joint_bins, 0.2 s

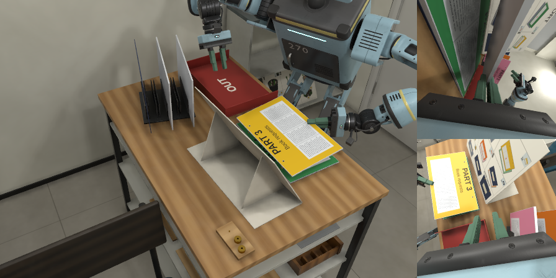R joints 153 43 -106 96 -63 64 -12, 575 -149 247, 26 43 -87, 88 -47 3, 27. L joints -36 112 28 126 71 31 -86, 459 188 70, 50 -86 -12, 13 -7 99, 5. Torso joints 335. Base. Camera 1614 572 1020, -60 -45 -66, -60 80 0

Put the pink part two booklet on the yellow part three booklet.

126 149 138 129 120 145 129 62 126 130 129 128 131 126 128 0 127 128 128 128
